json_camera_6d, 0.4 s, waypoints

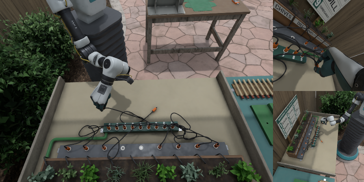R -169 84 713, -19 64 74, -36 66 -66, 3, tips 15 34 124, 16 59 126, 6 45 65, -10 42 58, -21 41 52. Base. Camera 758, -4 -56 -83
{"arm": {"position": [-0.169, 0.084, 0.713], "rotation": [0.913, 0.395, -0.106, -0.361, 0.657, -0.662], "gripper": 0.003, "thumb": [0.015, 0.034, 0.124], "index": [0.016, 0.059, 0.126], "middle": [0.006, 0.045, 0.065], "ring": [-0.010, 0.042, 0.058], "little": [-0.021, 0.041, 0.052]}, "base": [0.000, 0.000, 0.000]}

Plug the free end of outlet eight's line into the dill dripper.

{"arm": {"position": [-0.160, 0.097, 0.679], "rotation": [0.811, 0.256, -0.526, -0.563, 0.585, -0.584], "gripper": 0.000, "thumb": [0.016, 0.041, 0.122], "index": [0.017, 0.050, 0.123], "middle": [0.006, 0.044, 0.065], "ring": [-0.011, 0.042, 0.058], "little": [-0.020, 0.040, 0.053]}, "base": [0.000, 0.000, 0.000]}
